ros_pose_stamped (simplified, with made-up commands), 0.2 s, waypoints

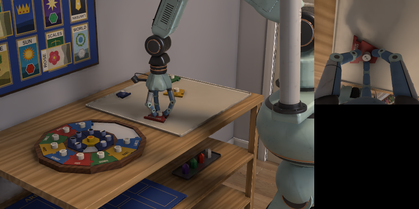R 462 95 29, 0 0 -100, -13 -99 0, 31, tips 0 -24 146, 20 12 146, -20 11 147. Base. Camera -548 1356 707, 58 -72 -37, -78 -62 -1
pose: {position: {x: 0.4618, y: 0.0954, z: 0.0290}, orientation: {x: 0.998, y: -0.065, z: -0.001, w: 0.002}}
gripper: {position: 0.0307}
thumb: {thumb_x: 0.0000, thumb_y: -0.0236, thumb_z: 0.1464}
index: {index_x: 0.0201, index_y: 0.0115, index_z: 0.1462}
middle: {middle_x: -0.0203, middle_y: 0.0114, middle_z: 0.1466}
base: {forward: 0.0000, left: 0.0000, turn_left: 0.000}

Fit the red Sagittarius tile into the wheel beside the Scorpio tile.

pose: {position: {x: 0.4613, y: 0.0951, z: 0.0294}, orientation: {x: 0.998, y: -0.065, z: -0.001, w: 0.002}}
gripper: {position: 0.0168}
thumb: {thumb_x: 0.0000, thumb_y: -0.0136, thumb_z: 0.1464}
index: {index_x: 0.0121, index_y: 0.0065, index_z: 0.1462}
middle: {middle_x: -0.0163, middle_y: 0.0094, middle_z: 0.1466}
base: {forward: 0.0000, left: 0.0004, turn_left: 0.000}
